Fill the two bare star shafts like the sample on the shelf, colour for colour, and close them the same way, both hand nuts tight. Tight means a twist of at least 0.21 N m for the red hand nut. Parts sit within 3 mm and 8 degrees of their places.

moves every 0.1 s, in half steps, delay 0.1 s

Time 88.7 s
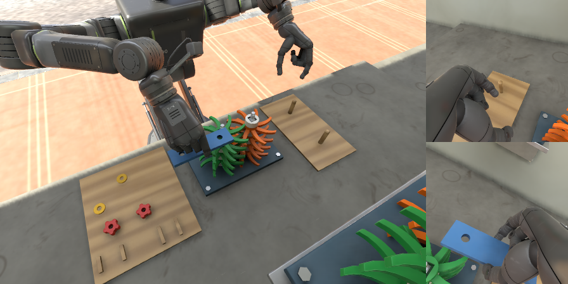C554 R492599325523597511546500411023t515520624i515573625m506545562r490543556l478542551e392558362 L559597391485586452404500529033t515486624i515420625m507457574r490460566l479461560e578567487

R548502576502498499500e535478508 L574496572500518500500
R547502572 L569496570500518500500
R538502561 L556496558502516499500
R526500546 L539496541502512499500
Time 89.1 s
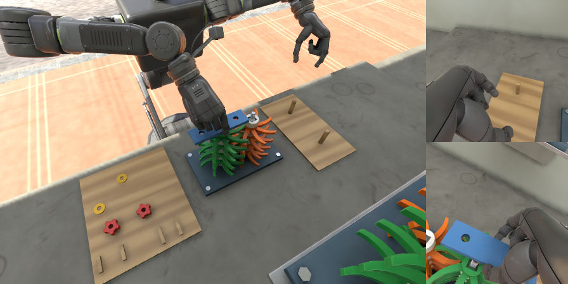C554 R503600341523597512547500412023t515520624i515573625m506545562r490543556l478542551e399553364 L574597406479586454409500542033t515486624i515420625m507457574r490460566l479461560e578580510

R511498524 L519496521
hold
hold
hold
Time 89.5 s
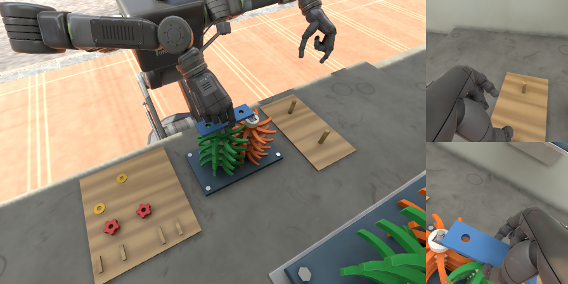C554 R505601345523597512547500412023t515520624i515573625m506545562r490543556l478542551e403552365 L578597409477586455411500545033t515486624i515420625m507457574r490460566l479461560e577584516

hold
hold
L496496501
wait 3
R518500513498502501500 L496498501
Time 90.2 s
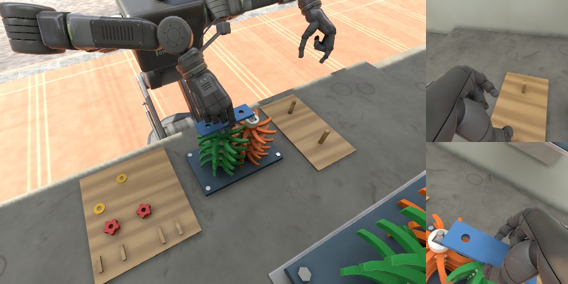C554 R505601345523597513547500412023t515520624i515573625m506545562r490543556l478542551e403552365 L578597410477587455411500545033t515486624i515420625m507457574r490460566l479461560e577584516

R539502524
R545508528498502501500
R534510521497502499500 L498498501
R517512511
